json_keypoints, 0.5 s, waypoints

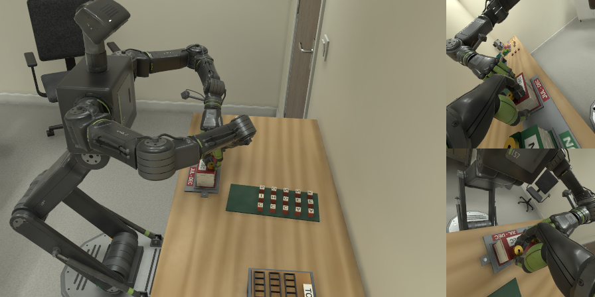R 402 -132 89, -5 5 -100, -64 76 7, 15, tips 12 30 124, 24 61 124, 7 59 123, -10 40 62, -21 39 56. L 373 -20 76, 0 -27 -96, -1 96 -27, 32, tips 15 -23 125, 24 -70 125, 6 -70 125, -10 -40 66, -21 -39 59. Base. Camera 469 -1238 880, -2 84 -55, 100 5 3
{"right": {"points": [408.1, -137.4, 208.2, 413.3, -145.1, 87.3, 390.6, -118.3, 89.8], "thumb": [12.1, 29.8, 123.6], "index": [24.2, 61.0, 124.4], "middle": [6.6, 59.2, 123.5], "ring": [-9.7, 40.2, 62.2], "little": [-20.6, 39.3, 56.1]}, "left": {"points": [373.3, 12.5, 191.2, 373.2, 4.7, 68.6, 373.6, -45.6, 82.9], "thumb": [15.4, -22.8, 124.5], "index": [23.9, -70.1, 125.4], "middle": [6.4, -69.9, 124.9], "ring": [-10.2, -40.3, 65.7], "little": [-21.2, -39.3, 59.5]}, "base": [0.0, 0.0, 0.000]}

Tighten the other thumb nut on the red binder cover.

{"right": {"points": [401.7, -142.7, 208.9, 400.9, -143.1, 88.4, 405.7, -123.5, 90.0], "thumb": [21.7, 52.2, 115.8], "index": [21.7, 49.2, 120.5], "middle": [5.2, 50.8, 119.7], "ring": [-9.6, 41.1, 56.6], "little": [-21.0, 40.6, 52.0]}, "left": {"points": [374.1, 9.9, 184.2, 372.9, 6.1, 61.2, 373.6, -46.9, 75.0], "thumb": [15.6, -23.1, 124.9], "index": [23.8, -69.3, 125.3], "middle": [6.4, -75.9, 127.9], "little": [-21.0, -39.4, 59.1]}}
